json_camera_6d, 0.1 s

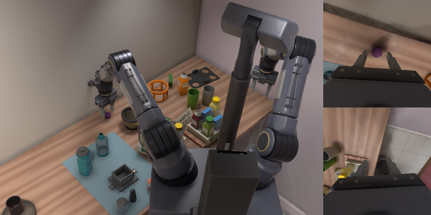R 465 -78 1760, -3 73 68, 88 35 -33, 58. L -271 20 1858, -4 73 68, 58 -54 61, 58. Base. Camera 2092, 4 -73 -68
{"right": {"position": [0.465, -0.078, 1.760], "rotation": [0.477, -0.591, 0.650, 0.879, 0.346, -0.329], "gripper": 0.058}, "left": {"position": [-0.271, 0.020, 1.858], "rotation": [-0.816, -0.414, 0.403, 0.576, -0.540, 0.614], "gripper": 0.058}, "base": [0.000, 0.000, 0.000]}

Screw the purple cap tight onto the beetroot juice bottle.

{"right": {"position": [0.465, -0.078, 1.760], "rotation": [0.477, -0.591, 0.650, 0.879, 0.347, -0.329], "gripper": 0.058}, "left": {"position": [-0.272, 0.031, 1.868], "rotation": [-0.817, -0.415, 0.402, 0.576, -0.541, 0.613], "gripper": 0.058}, "base": [0.000, 0.000, 0.001]}
